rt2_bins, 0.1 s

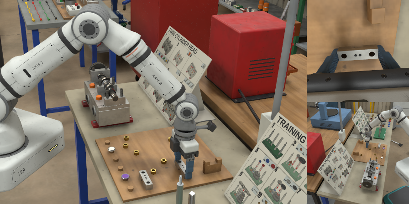R 599 238 16, 0 1 -100, 74 -68 0, 77. Base. Camera 1042 -884 871, -40 80 -46, 89 46 2

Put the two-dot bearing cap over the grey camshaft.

0 128 128 138 128 128 128 99 128 128 128
